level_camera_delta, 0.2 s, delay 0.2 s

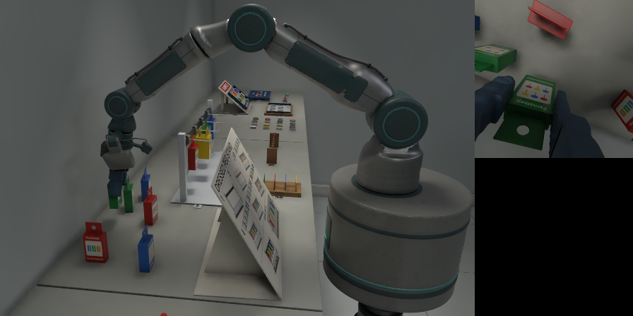R -327 498 1088, -16 99 -1, 4 0 -100, 50. Base. Camera 611, 0 34 94, 100 -1 0

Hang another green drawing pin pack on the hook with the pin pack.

R525409530500501499489 B500500500
